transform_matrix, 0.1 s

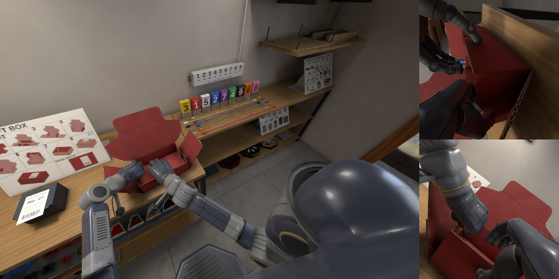R 509 25 902, 56 18 -81, 77 25 59, 51, tips 15 14 124, 21 79 125, 4 80 125, -12 80 121, -27 82 109. L 596 110 869, 76 7 -65, -9 100 -1, 0, tips 11 -40 122, 20 -52 124, 3 -52 125, -12 -53 121, -28 -50 109. Base. Head -28 46. Camera 100 -38 1474, 61 -32 -72, -47 -88 0
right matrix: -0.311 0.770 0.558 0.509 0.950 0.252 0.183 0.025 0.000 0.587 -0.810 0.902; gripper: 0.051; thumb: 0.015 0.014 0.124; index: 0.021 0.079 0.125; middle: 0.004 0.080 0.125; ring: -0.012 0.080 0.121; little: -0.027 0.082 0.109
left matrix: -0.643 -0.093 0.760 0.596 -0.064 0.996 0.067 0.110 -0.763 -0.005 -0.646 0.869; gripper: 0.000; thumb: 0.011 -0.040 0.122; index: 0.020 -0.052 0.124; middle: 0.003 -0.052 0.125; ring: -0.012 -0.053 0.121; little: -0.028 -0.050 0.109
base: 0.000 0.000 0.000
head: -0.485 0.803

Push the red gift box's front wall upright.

right matrix: -0.312 0.768 0.560 0.512 0.950 0.252 0.185 0.026 0.001 0.589 -0.808 0.903; gripper: 0.036; thumb: 0.016 0.023 0.124; middle: 0.004 0.079 0.125
left matrix: -0.631 -0.101 0.769 0.595 -0.061 0.995 0.081 0.110 -0.773 0.005 -0.634 0.854; thumb: 0.019 -0.068 0.108; index: 0.020 -0.037 0.117; middle: 0.004 -0.043 0.121; ring: -0.012 -0.050 0.119; little: -0.028 -0.051 0.109
